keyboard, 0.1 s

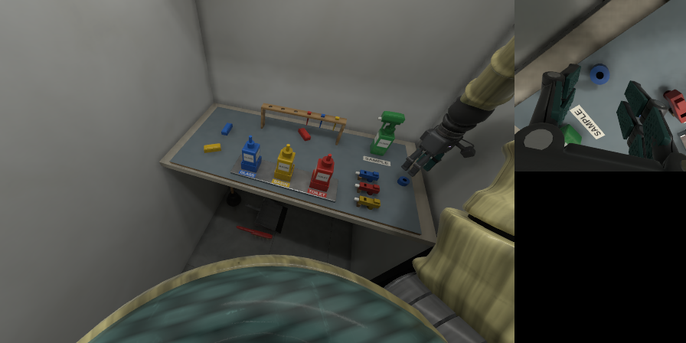R 574 532 478, -1 100 0, -94 0 -35, 61. Camera 643, 0 76 65, 100 0 0

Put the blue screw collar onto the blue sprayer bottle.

> d1 f3
